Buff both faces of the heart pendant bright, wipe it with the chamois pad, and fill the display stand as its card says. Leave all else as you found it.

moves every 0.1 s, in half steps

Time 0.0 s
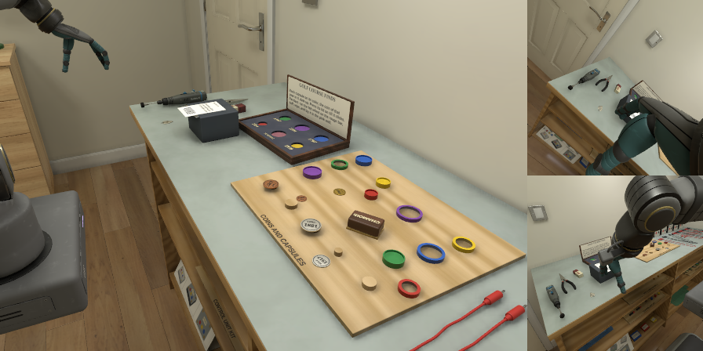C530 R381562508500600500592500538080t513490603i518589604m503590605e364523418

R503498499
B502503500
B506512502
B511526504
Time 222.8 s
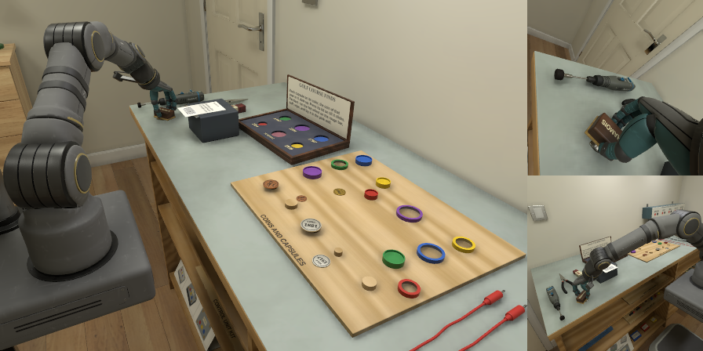C530 R421604537500600500553500585029t513517604i518559606m503559605e410534438

R487500477
R495502488
R505502503
R514500517
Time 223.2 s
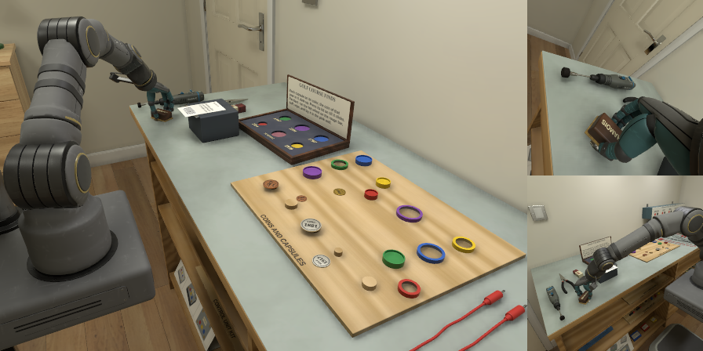C530 R419604535501600500553499585029t513517604i518559606m503559605e409532437

R518500521
R509502509
R500500496
R495500488
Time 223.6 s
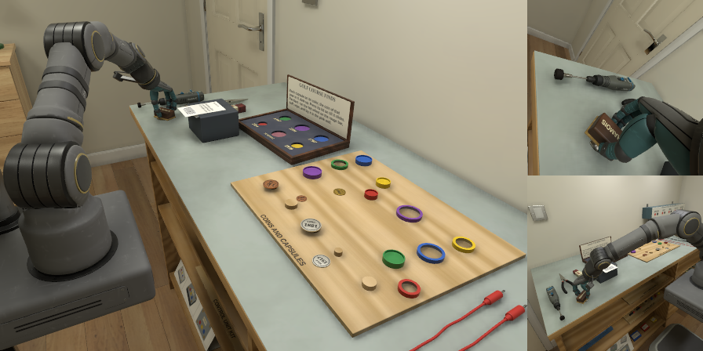C530 R421604538500600500553500585029t513517604i518559606m503559605e410534438

hold
hold
hold
hold
R496502491
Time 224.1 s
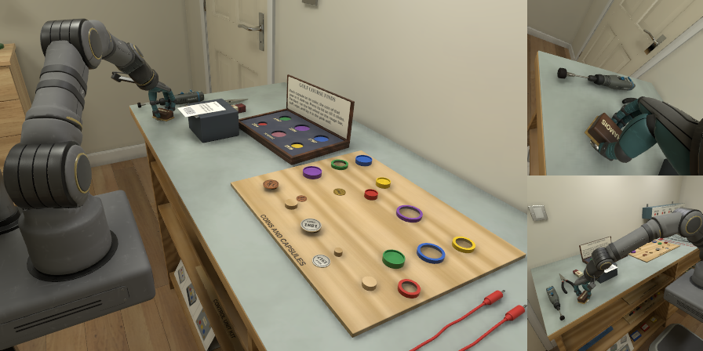C530 R420604536500600500553500585029t513517604i518559606m503559605e409533437

R493502487
R498502492
R506500506
R514500517
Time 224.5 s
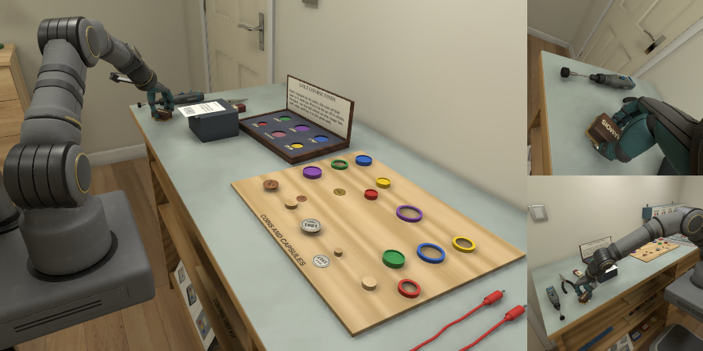C530 R419604535501600500553499585029t513517604i518559606m503559605e409533437

R515500522
R509502509
R498500495
R490500481
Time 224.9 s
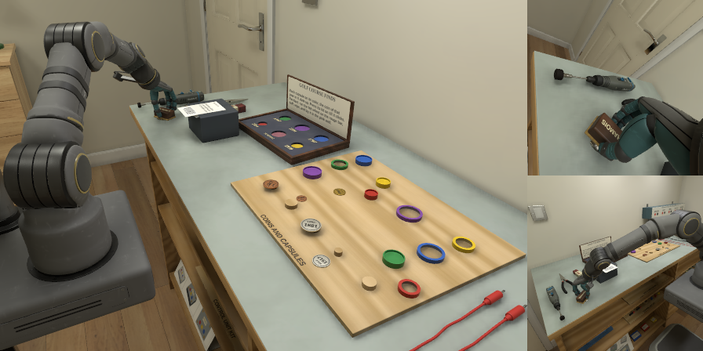C530 R421604537500600500553500585029t513517604i518559606m503559605e410534438

R487500477
R495500488
R505502503
R514502517
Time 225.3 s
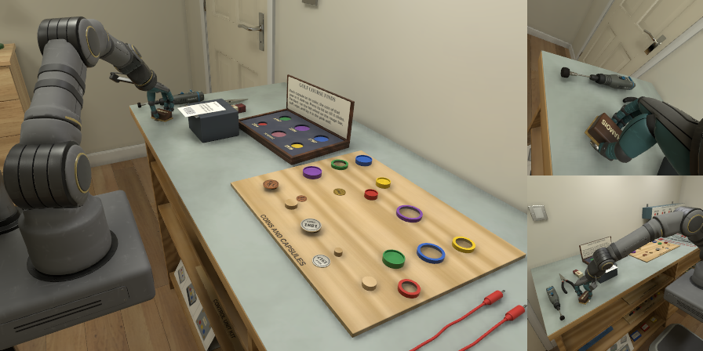C530 R419604535501600500553499585029t513517604i518559606m503559605e409533437

R516502520
R509500509
R498500495
R490500481
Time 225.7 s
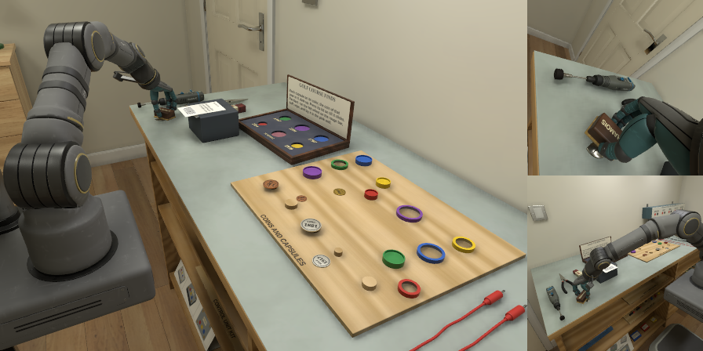C530 R421604537500600500553500585029t513517604i518559606m503559605e410534438

R487500477500500500500
R495500488
R504502505
R513500518
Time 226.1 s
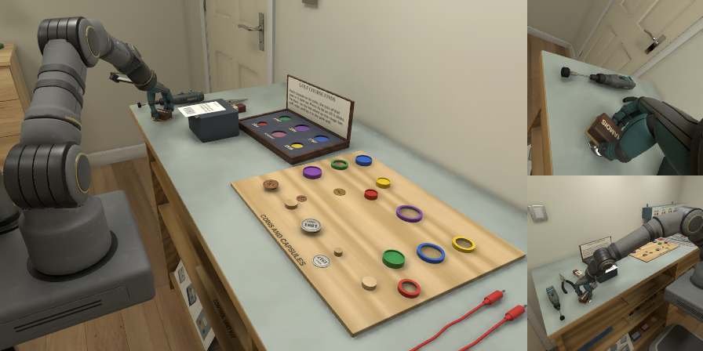C530 R419604535500600500553500585029t513517604i518559606m503559605e409533437

R516500520
R509500509
R499500493
R490500481
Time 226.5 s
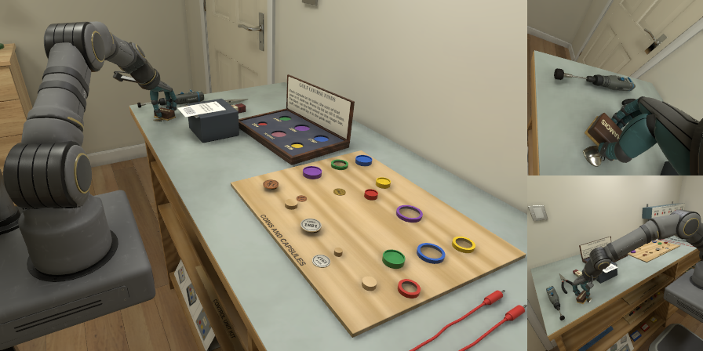C530 R421604537500600500553500585029t513517604i518559606m503559605e410535438

R487500477
R494500490
R505500503
R509490509
